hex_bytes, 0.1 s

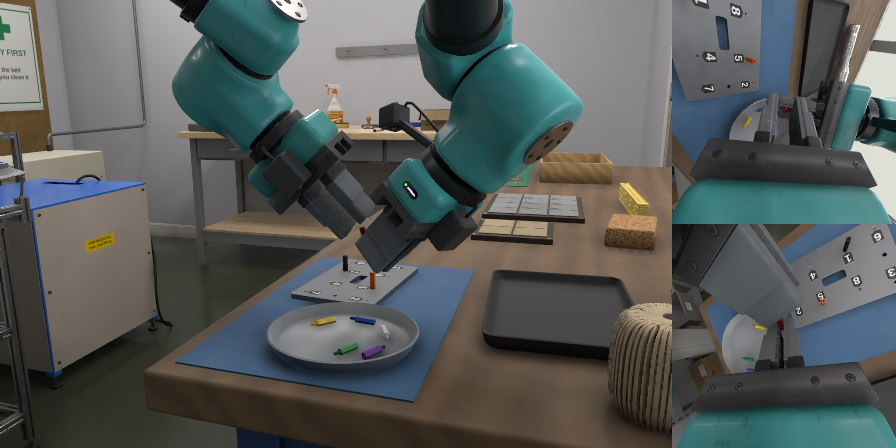R 39 156 565, -61 73 31, 61 18 77, 5. L 13 125 595, 68 73 -8, 66 -65 -37, 18. Camera 224, 0 22 98, 100 2 0

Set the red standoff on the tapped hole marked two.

800800800800800800FFF7FE7FC827800800800CF6
